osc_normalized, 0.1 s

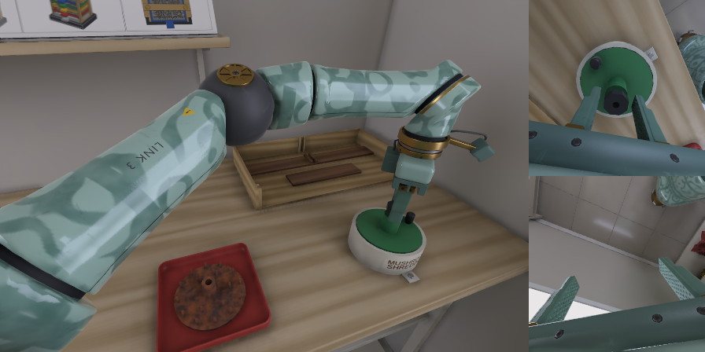R 207 -580 1108, 0 0 -100, 0 100 0, 110. L 622 71 989, 1 0 -100, -99 -15 -1, 44. Base. Head 37 33. Camera 180 53 1295, 67 50 -54, 60 -80 0

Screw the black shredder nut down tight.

[0.000, 0.000, 0.000, 0.000, 0.000, 0.000, -1.00, 0.000, -0.004, 0.004, -0.002, -0.001, 0.311, 0.21, 0.000, 0.000, 0.000, 0.000, 0.000]
